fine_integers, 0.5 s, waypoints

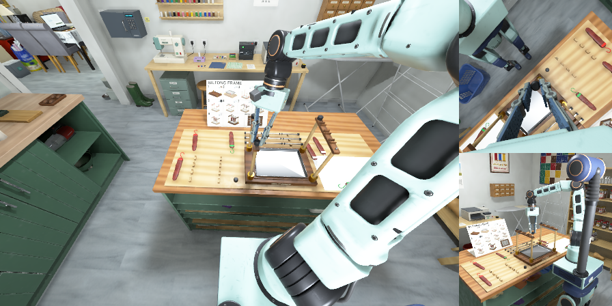R 409 43 319, -21 12 -97, 50 86 0, 22. Base. Camera -3 138 717, 65 2 -76, 3 -100 0
40906,4350,31917,-7549,-27998,-886,2231,0,0,0

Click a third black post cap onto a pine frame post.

41565,4223,30831,-7563,-28005,-892,74,-6,53,0
